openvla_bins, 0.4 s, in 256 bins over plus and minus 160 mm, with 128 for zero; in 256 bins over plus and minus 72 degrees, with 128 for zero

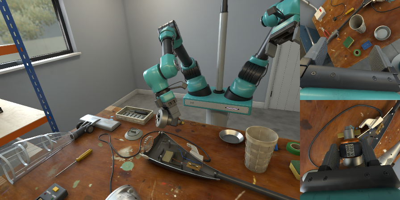R 104 65 745, 44 90 7, 24 -3 -97, 50. L 486 -194 609, -40 89 -24, -21 17 96, 94. Camera 540, -11 -90 -41

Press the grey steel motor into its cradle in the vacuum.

125 136 105 163 184 120 109 128 128 128 128 128 128 255
